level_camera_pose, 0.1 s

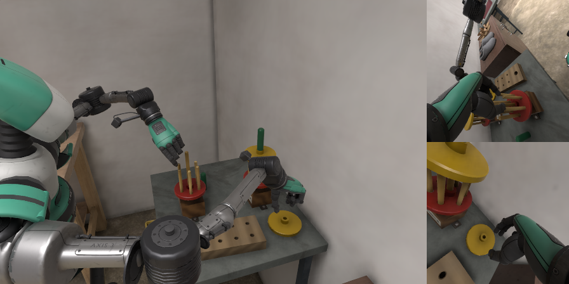R 194 580 634, 0 100 0, 84 0 54, 41, tips 15 19 125, 23 74 126, 6 75 125, -10 40 66, -21 39 59. L -147 460 725, 30 94 14, -43 0 90, 10, tips 15 -29 125, 15 -64 125, 6 -44 74, -10 -41 66, -21 -39 60. Base. Camera 687, -2 48 88, 100 4 0
R549645408500600500584500554041t500500500i500500500m500500500r500500500l500500500 L463615431530594514457500590010t500500500i500500500m500500500r500500500l500500500 B500500500

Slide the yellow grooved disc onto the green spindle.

R552653412501600500584499554041l500500499 L461615435525596515449500586010t500499500
